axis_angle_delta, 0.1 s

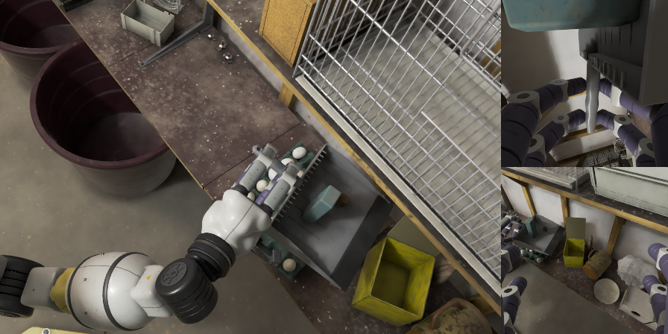R 701 -450 533, 64 54 -54, 67 -74 5, 202, tips 29 -117 235, 29 116 235, -29 116 235, -29 -116 235. L 782 163 260, 86 49 -17, -25 10 -96, 16, tips 29 33 234, 29 -8 233, -29 -9 232, -29 33 233. Camera 416 -152 1166, 31 33 -89, 87 -48 12

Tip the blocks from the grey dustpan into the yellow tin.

right position: 0.0 0.0 0.0; rotation: -0.29 -0.31 -0.90 0.2; index: 0.0 0.0 0.0; middle: 0.0 0.0 0.0
left position: 0.0 0.1 0.0; rotation: -0.83 -0.40 -0.39 1.0; gripper: 0.1; thumb: 0.0 -2.3 -0.9; index: 0.0 2.9 -1.6; middle: 0.0 3.0 -1.7; ring: 0.0 -3.1 -1.2
